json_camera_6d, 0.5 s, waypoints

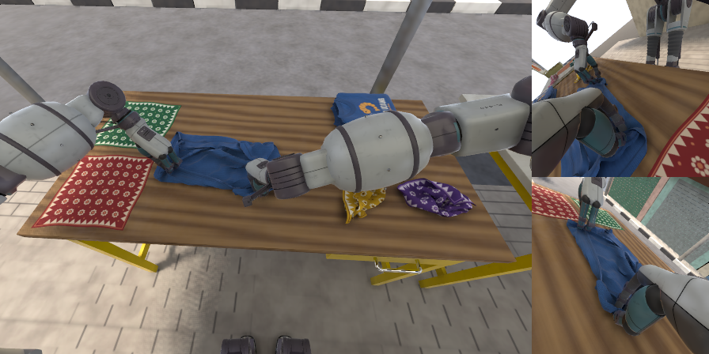R -21 43 677, 0 56 83, -43 -75 51, 0, tips 23 49 151, 30 70 153, 5 69 152. L -342 -35 721, -1 55 84, -93 -32 20, 0, tips 23 -52 150, 31 -70 154, 7 -66 152. Base. Head 0 56. Camera 1407, 0 -56 -83
{"right": {"position": [-0.021, 0.043, 0.677], "rotation": [-0.903, 0.354, -0.242, -0.429, -0.748, 0.507], "gripper": 0.000, "thumb": [0.023, 0.049, 0.151], "index": [0.030, 0.070, 0.153], "middle": [0.005, 0.069, 0.152]}, "left": {"position": [-0.342, -0.035, 0.721], "rotation": [-0.373, 0.773, -0.513, -0.928, -0.315, 0.199], "gripper": 0.000, "thumb": [0.023, -0.052, 0.150], "index": [0.031, -0.070, 0.154], "middle": [0.007, -0.066, 0.152]}, "base": [0.000, 0.000, 0.000], "head": [-0.001, 0.977]}

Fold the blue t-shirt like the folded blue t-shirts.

{"right": {"position": [-0.020, 0.037, 0.673], "rotation": [-0.903, 0.356, -0.241, -0.430, -0.745, 0.510], "gripper": 0.000, "thumb": [0.025, 0.070, 0.143], "index": [0.029, 0.055, 0.147], "middle": [0.006, 0.063, 0.150]}, "left": {"position": [-0.342, -0.039, 0.715], "rotation": [-0.373, 0.773, -0.513, -0.928, -0.315, 0.199], "gripper": 0.000, "thumb": [0.024, -0.069, 0.143], "index": [0.030, -0.055, 0.148], "middle": [0.007, -0.063, 0.150]}, "base": [0.000, 0.000, 0.000], "head": [-0.001, 0.977]}
